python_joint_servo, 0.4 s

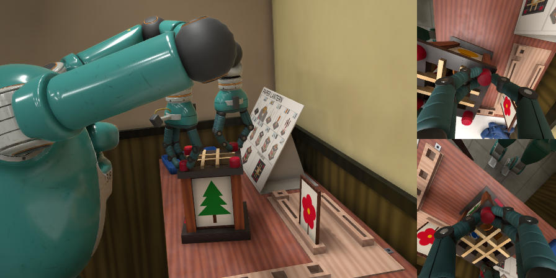R joints 110 50 -79 123 104 -81 -29, 332 -50 206, -1 1 -100, -55 83 1, 14, tips 0 -16 145, 12 16 146, -12 14 146. L joints 120 41 -98 88 -66 75 68, 481 33 205, 0 0 -100, 100 3 0, 13, tips 0 15 144, 12 -15 146, -12 -17 146. Torso joints 469. Base. Camera 193 -922 506, 22 94 -27, 97 -25 -9
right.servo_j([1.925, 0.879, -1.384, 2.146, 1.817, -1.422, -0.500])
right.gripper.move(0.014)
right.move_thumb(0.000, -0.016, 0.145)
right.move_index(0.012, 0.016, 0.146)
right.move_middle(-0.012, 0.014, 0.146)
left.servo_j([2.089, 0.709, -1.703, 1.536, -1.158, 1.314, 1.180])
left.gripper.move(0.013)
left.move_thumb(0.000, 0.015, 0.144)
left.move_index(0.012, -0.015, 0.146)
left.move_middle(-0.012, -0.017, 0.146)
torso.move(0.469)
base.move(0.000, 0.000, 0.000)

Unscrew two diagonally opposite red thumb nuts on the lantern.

right.servo_j([1.862, 0.855, -1.317, 2.131, 1.797, -1.484, -1.282])
right.gripper.move(0.019)
right.move_thumb(0.000, -0.020, 0.145)
right.move_index(0.012, 0.019, 0.146)
right.move_middle(-0.012, 0.017, 0.146)
left.servo_j([2.160, 0.697, -1.816, 1.541, -1.080, 1.242, 1.940])
left.gripper.move(0.018)
left.move_thumb(0.000, 0.018, 0.145)
left.move_index(0.012, -0.018, 0.146)
left.move_middle(-0.012, -0.020, 0.146)
torso.move(0.471)
